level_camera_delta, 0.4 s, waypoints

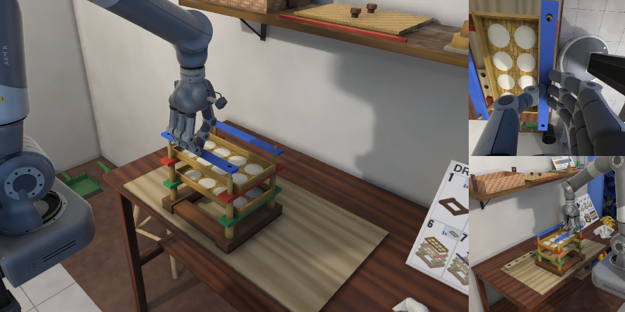R -93 492 873, 0 100 0, -69 0 -73, 3, tips 0 -15 176, 30 12 178, 0 12 178, -30 11 179. Camera 786, 1 52 85, 100 -2 0

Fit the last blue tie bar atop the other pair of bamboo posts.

R502502500500500500497t500516492i500492496m500492497r500491496
